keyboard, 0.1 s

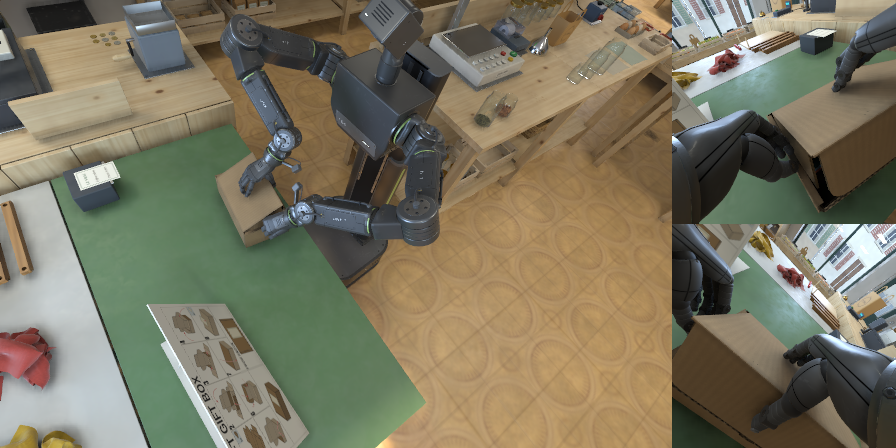R -100 910 678, -1 100 1, -86 -1 -51, 81, tips 16 -9 104, 17 85 105, 3 87 106, -10 90 102, -23 88 85. L -46 940 572, -6 90 43, 91 -13 40, 10, tips 13 -27 105, 17 -47 105, 3 -52 106, -11 -52 102, -23 -54 92. Base. Camera 1036, 14 84 53, 99 -16 0

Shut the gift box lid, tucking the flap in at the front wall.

R> f4 w1 k1 j1 x12 index 0 1 -1 middle 0 1 -1 L> z9 index 0 -1 0
